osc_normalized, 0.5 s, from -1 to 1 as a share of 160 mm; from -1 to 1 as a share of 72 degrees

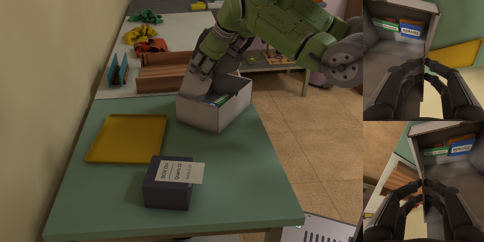R 466 -142 196, 48 -13 -87, 34 94 4, 0, tips 19 -7 147, 18 7 146, -18 8 146, -18 -6 146. L 510 56 196, 49 -8 -87, 7 100 -6, 0, tips 19 7 147, 18 -7 146, -18 -7 145, -18 7 146. Base. Camera 151 911 615, 38 -75 -54, -91 -42 -5

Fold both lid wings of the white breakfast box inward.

[-0.200, 0.043, -0.304, -0.079, -0.366, -0.002, 1.00, 0.000, 0.000, 0.000, 0.000, 0.000, 0.000, 0.000, 0.000, 0.000, 0.000, 0.000, 0.000, -0.199, 0.050, -0.308, -0.074, -0.366, -0.001, 1.00, 0.000, 0.000, 0.000, 0.000, 0.000, 0.000, 0.000, 0.000, 0.000, 0.000, 0.000, 0.000, 0.000, 0.000, 0.000]
